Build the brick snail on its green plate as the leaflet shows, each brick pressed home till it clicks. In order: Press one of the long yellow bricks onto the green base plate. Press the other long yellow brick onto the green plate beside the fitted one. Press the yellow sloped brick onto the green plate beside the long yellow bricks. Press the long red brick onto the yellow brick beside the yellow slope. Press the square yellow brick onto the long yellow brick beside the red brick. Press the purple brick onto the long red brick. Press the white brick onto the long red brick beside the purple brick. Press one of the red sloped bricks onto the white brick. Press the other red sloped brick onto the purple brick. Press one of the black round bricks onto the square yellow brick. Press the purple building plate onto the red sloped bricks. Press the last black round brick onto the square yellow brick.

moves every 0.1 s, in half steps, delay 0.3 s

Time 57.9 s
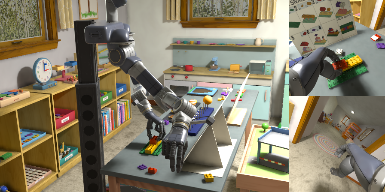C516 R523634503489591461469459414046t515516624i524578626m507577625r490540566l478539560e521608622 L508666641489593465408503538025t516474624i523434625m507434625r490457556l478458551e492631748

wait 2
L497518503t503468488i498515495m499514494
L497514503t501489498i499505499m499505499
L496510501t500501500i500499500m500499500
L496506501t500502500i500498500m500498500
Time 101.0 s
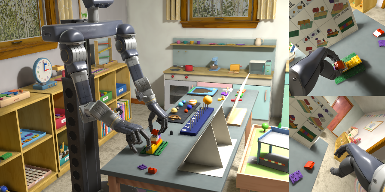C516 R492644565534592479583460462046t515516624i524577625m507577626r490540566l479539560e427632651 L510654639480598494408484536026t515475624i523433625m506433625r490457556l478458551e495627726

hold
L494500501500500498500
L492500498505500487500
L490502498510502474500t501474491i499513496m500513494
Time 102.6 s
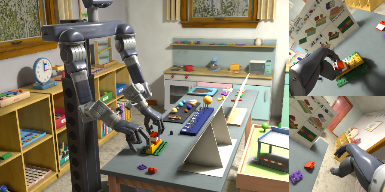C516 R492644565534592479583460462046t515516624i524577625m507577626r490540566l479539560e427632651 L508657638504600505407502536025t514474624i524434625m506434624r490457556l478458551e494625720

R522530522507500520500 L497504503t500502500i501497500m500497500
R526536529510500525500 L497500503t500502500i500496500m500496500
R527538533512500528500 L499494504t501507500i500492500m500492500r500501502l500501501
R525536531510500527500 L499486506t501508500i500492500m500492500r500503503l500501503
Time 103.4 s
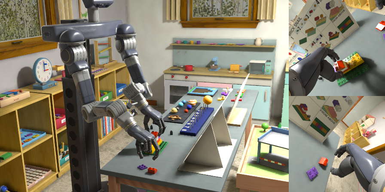C516 R500657573507599490591490459046t515516624i524577625m507577626r490540566l479539560e431631649 L507656638504600506407502537045t515484624i524424625m506424625r490459558l478459553e494625720

R501514504 L528470581490510475500i500505500
R499506504 L539480586488514474500t500496500i500505500m500504500
L550488584487516476500
L559494580488516481500t500497500m500504500
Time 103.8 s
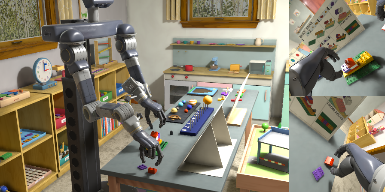C516 R501664575499600493591498459046t515516624i524577625m507577626r490540566l479539560e433630649 L511648648515599500410514541037t515479624i524428625m506427625r490460565l479461559e493629729

L566498576490518483500t501493499i499504499r500500499l500499499
L571502571493518488500t500499500i499500500r500499500l500499500
L574504567494518490500t500494499i499503499m500503499r500500499
L579504566495518495500t499502501i500498501m500500501r500500501
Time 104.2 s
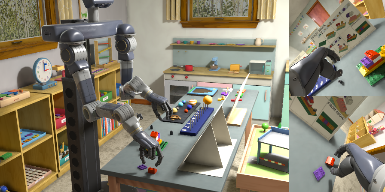C516 R501665576499600493591498459046t515516624i524577625m507577626r490540566l479539560e433630649 L523646666530595488419532549029t515476624i524432625m506431625r490460566l479461559e469634754

L578502568497518497500m500499501
L573496565499518498500
R500498502 L564494559500516500500
L553492552500514502500
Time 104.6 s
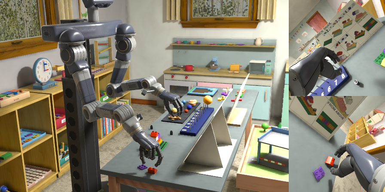C516 R501665576499600493591498459046t515516624i524577625m507577626r490540566l479539560e433630649 L541646680532592480428538558025t515473624i523433625m506432625r490460566l478460559e451631757

L543492545500512500500
L532492537498510500500
L522494528498508500500
L516494520
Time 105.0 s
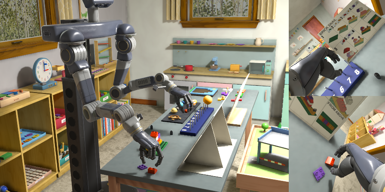C516 R502665576499600493591498459046t515516624i524577625m507577626r490540566l479539560e433630649 L553645691530592476434538565028t515474625i523432626m506432625r490460566l478460559e456633753

L509496514500502498500
hold
hold
hold
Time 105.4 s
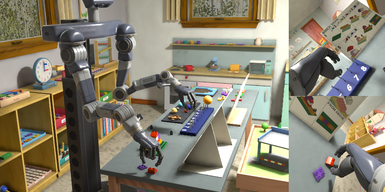C516 R502665576499600493591498459046t515516624i524577625m507577626r490540566l479539560e433630649 L560644698529592473438539568028t515474625i523432626m506432625r490460566l478460559e461634751

hold
hold
L498500500
L496500499
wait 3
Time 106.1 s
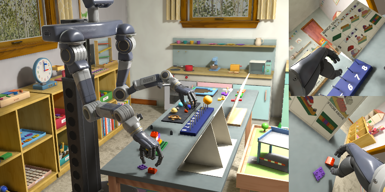C516 R502665576499600493591498459046t515516624i524577625m507577626r490540566l479539560e433630649 L560644698529592473439539569028t515474625i523432626m506432625r490460566l478460559e461634751

R502504500t500503500i500498500m500498500r500500499
R506510501t501508499i500496499m500496499r500501498l500501498
R506518501t500501500i500499500m500499500r500501500l500501500
R504526501r500500501l500500501
R502528500
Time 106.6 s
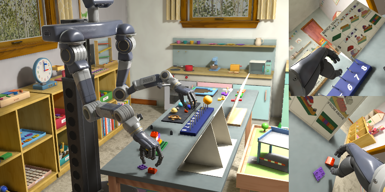C516 R502665576499600493591498459045t515517624i523576625m507577626r490540566l479539560e433630649 L559644698529592473439539569028t515474625i523432626m506432625r490460566l478460559e461634751

R500524500t500503500i500496500m500496500
R498514501500500500500t500510500i500490500m500495500
R498508501t500505500i500495500m500495500
Rt500504500i500495500m500495500
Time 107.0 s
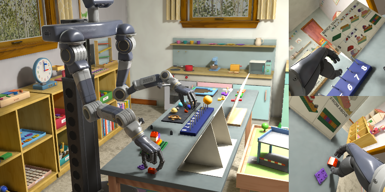C516 R503671576499600493591498459042t515519624i524575625m507575625r490540566l479539560e433630649 L559644698529592473439539569028t515474625i523432626m506432625r490460566l478460559e461634751

Rt500499500i500499500m500497500
Rt501515496i499492498m499494497r500500498l500500498
Rt503530489i498485495m499487494r500500497l501500497
Rt504537485i498481494m499484493r500500497
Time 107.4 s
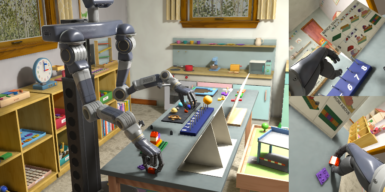C516 R503673576499600493591498459030t515524624i524569626m507570626r490540566l479539560e433630649 L559644698529592473439539569028t515474625i523432626m506432625r490460566l478460559e461634751

Rt504534486r500500497l501501497
Rr500500497
Rt504532488i498482495m500485495r500500497l500500498
Rt503528490i498484495m500487495r500500497l500500498
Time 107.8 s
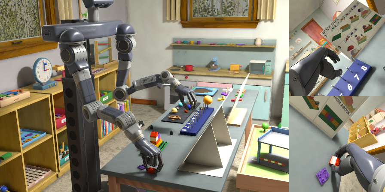C516 R503673576499600493591498459026t515527624i524567625m506568624r490540564l479539557e433630649 L559644698529592473439539569028t515474625i523432626m506432625r490460566l478460559e461634751

Rt503525492i498486496m499488496l500500498
Rt502521494i498488497m499491497r500501497l500501498
Rt502517495i498490497m499492497l500501498
Rt502515496i498491498m500493498
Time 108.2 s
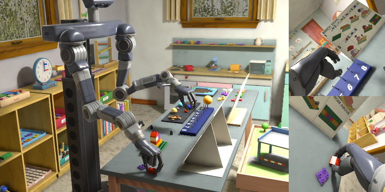C516 R503673576499600493591498459026t515527624i525567625m507568625r490540560l479540554e433630649 L559644698529592473439539569028t515474625i523432626m506432625r490460566l478460559e461634751

Ri499492498m500494498r499501499l500501499
R498500500t502518495i499490497m500492497l500501499
Rt502521494i499488497m499491497
Rt502522493r500501499
Rt503523493m499490497
Ri498488496r500501499
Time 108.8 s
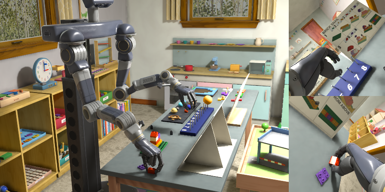C516 R503673576499600493591498459026t515526624i524567625m506568625r490542557l478542551e433630649 L559644698529592473439539569028t515474625i523432626m506432625r490460566l478460559e461634751

hold
R498494501
R497486503499500498500
R500472518496500493500
R501460539493500488500
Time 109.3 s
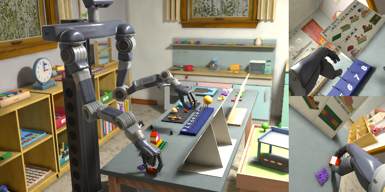C516 R503673576499600493591498459026t515526624i524567625m506568625r490543556l478542551e433630649 L559644698529592473439539569028t515474625i523432626m506432625r490460566l478460559e461634751

R501454562489498485500
R503452583487498485500
R504454594487500485500
R505458598487500487500
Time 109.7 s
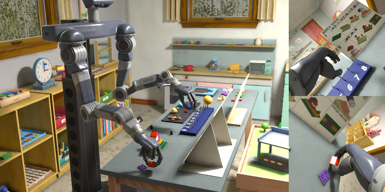C516 R503666581506599488591490459026t515526624i524567625m506567625r490543556l478542551e429632653 L559644698529592473439539569028t515474625i523432626m506432625r490460566l478460559e461634751

R505462600488498491500 L500500500
R506464602489498493500
R506466602491500496500
R506468602492500498500
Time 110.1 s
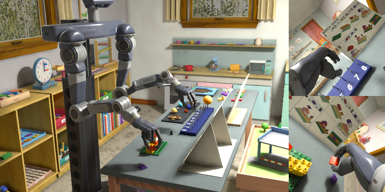C516 R505656602516596478589476462026t515526624i524567625m506567625r490543556l478542551e414635663 L559644698529592473439539569028t515474625i523432626m506432625r490460566l478460559e461634751

R507474600494500501500
R508480596495500505500
R508490588498500508500
R508500578500500510500
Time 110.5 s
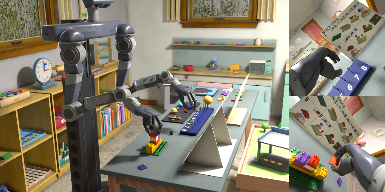C516 R507649622519594472589471464026t515526624i524567625m506567625r490543556l478542551e403634665 L560644698529592473439539569028t515474625i523432626m506432625r490460566l478460559e461634751

R504514559500500510500
R504526536500500508500
R500528518501500506500
R498520508
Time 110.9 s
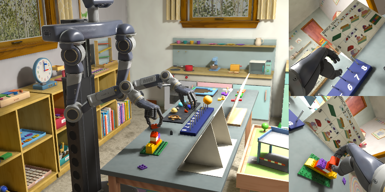C516 R509647641514594469590475465026t515526624i524567625m506567625r490543556l478542551e405634662 L560644698529592473439539569028t515474625i523432626m506432625r490460566l478460559e461634751

R500514502
R498510500
hold
R498500500
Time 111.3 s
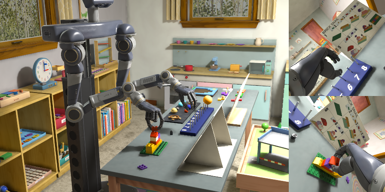C516 R509653646510595469591479465026t515526624i524567625m506567625r490543556l478542551e406635662 L560644698529592473439539569028t515474625i523432626m506432625r490460566l478460559e461634751

hold
hold
Rt502523493r500501500
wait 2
R498504500500498500500
R498508500500496500500
R499506498500496500500
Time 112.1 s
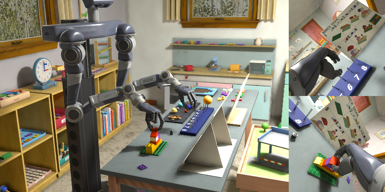C516 R509654646510595469591479465026t515526624i524567625m506567625r490543556l478542551e406635662 L560644698529592473439539569028t515474625i523432626m506432625r490460566l478460559e461634751

R501502496
R501502496
R501500494502500500500
R500502492513500507500
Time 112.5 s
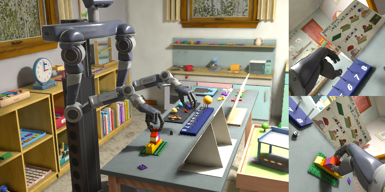C516 R509655646510595470592479467026t515526624i524567625m506568625r490543556l478542551e405634662 L560644698529592473439539569028t515474625i523432626m506432625r490460566l478460559e461634751

R502502490526500512500t503527490i498485495m500488495
R502504490530500513500t504537484i497480493m500483492
R502506492528500513500t504539483i497479493
R501510496519500509500t505540482i498478492m499482492
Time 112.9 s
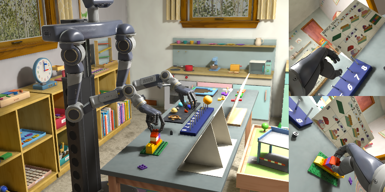C516 R510656645507597476593485466026t515526624i524567625m506568625r490543556l478542551e406635662 L560644698529592473439539569028t515474625i523432626m506432625r490460566l478460559e461634751

R499516498
R498522500
R498524501
R498524501
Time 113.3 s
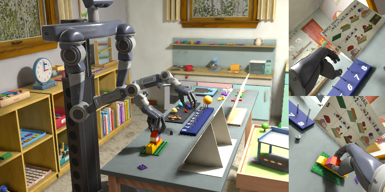C516 R510657644500600493593498464025t515527624i524566625m506567624r490543556l478542551e413635662 L559644698529592473439539569028t515474625i523432626m506432625r490460566l478460559e461634751

hold
hold
R498518501t502522493i498489497m499491497 L495504495501502502500
R498512501t500501500i500500501m500499500 L486510490503506505500
R498508501t500499500i500501500m500501500 L473518483507510506500
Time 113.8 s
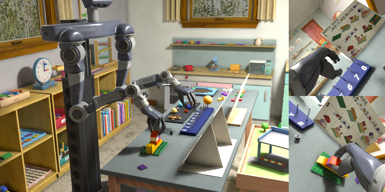C516 R510657644501600493593497464025t515527624i524566625m506567624r490543556l478542551e413635662 L559644698529592473439540569028t515474625i523432626m506432625r490460566l478460559e461634751

R498506501t500498500i500503500m500503500 L461522476510514509500
R496502501t500497500i500504500m500504500 L448524469516520510500
R496494501t500492500i500508500m500508500r500499502l500499501 L439528465518524512500
R498484500499500498500t501492500i500507500m500507501r500500504l500500503 L437528462518524512500
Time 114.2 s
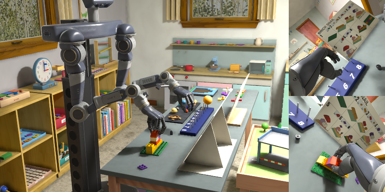C516 R510658644500600493593498464029t514524624i524568625m506568624r490543556l478542551e413635662 L555647696524594475441534573028t515474625i523432626m506432625r490460566l478460559e461634751

R497476497499502496500t501495500r500499504l500499503 L441528465518522511500
R491464487498504491500l501498505 L446528468519518509500
R484458472496506485500t500502500i500499500m500499500r500497504l501498504 L453530472515516508500
R475462449495510476500r500498504l500500503 L466530479509510504500
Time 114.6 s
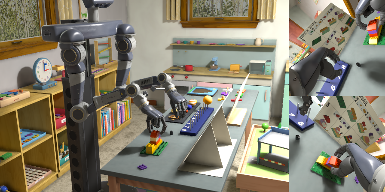C516 R510657644500600493593498464043t515517624i524575625m506575625r490543558l478541552e413635662 L543653689514598484452521585028t515474625i523432626m506432625r490460566l478460559e461634752

R465470430497516470500r500499504l500500502 L478528489506506501500
R459482416498518473500l500500502 L487522495504502501500
R457492407498520475500r500500502 L494514499
R457498403499520479500 L498506500
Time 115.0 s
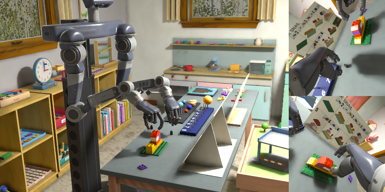C516 R507648635514598490589483458043t515518624i524576625m506576625r490540564l478540558e408635663 L533661683507600494461508592028t515474625i523432626m506432625r490460566l478460559e462634753

R459502404502520484500
R459504404503520486500
R459504404504518491500
R461500406506518493500
